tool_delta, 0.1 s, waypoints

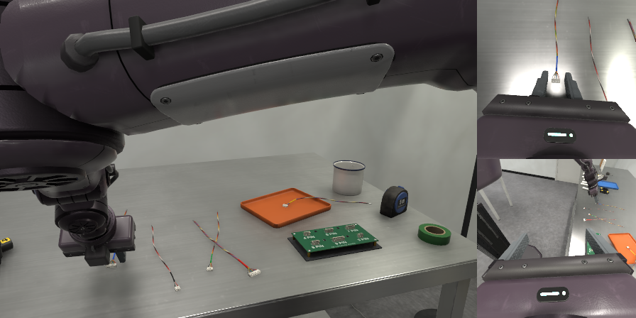R 451 120 544, -82 41 -41, -50 -15 85, 110. L -242 371 587, -10 79 61, 99 0 17, 31. Camera 393, 0 29 96, 100 0 0

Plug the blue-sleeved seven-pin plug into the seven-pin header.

R500500500500500500500 L496500505501500499500
